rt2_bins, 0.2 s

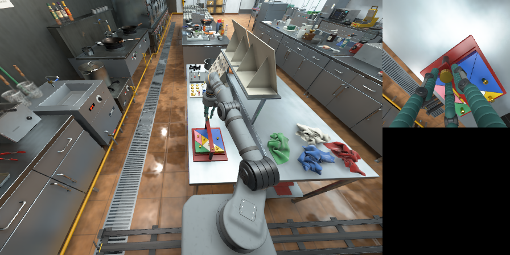R 704 23 973, 0 0 -100, 11 -99 0, 34. Base. Camera 18 166 1636, 66 -2 -75, -3 -100 0

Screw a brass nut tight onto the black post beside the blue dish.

0 128 129 128 128 128 213 173 128 128 128
